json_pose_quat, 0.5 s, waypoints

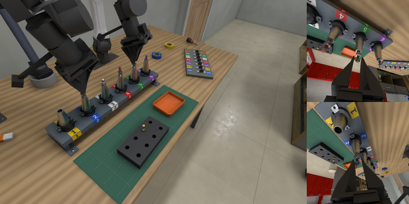R 330 -49 155, 13 40 -91, -95 31 0, 20. L 348 193 154, 42 9 -90, -21 98 0, 20. Camera 686 -269 472, -32 65 -69, 85 52 9
{"right": {"position": [0.330, -0.049, 0.155], "rotation": [0.175, -0.574, 0.790, 0.128], "gripper": 0.020}, "left": {"position": [0.348, 0.193, 0.154], "rotation": [0.218, -0.101, 0.970, 0.023], "gripper": 0.020}}

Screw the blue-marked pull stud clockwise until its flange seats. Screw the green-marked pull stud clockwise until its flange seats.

{"right": {"position": [0.333, -0.048, 0.153], "rotation": [0.144, -0.736, 0.640, 0.165], "gripper": 0.000}, "left": {"position": [0.350, 0.193, 0.154], "rotation": [0.210, -0.317, 0.922, 0.075], "gripper": 0.000}}
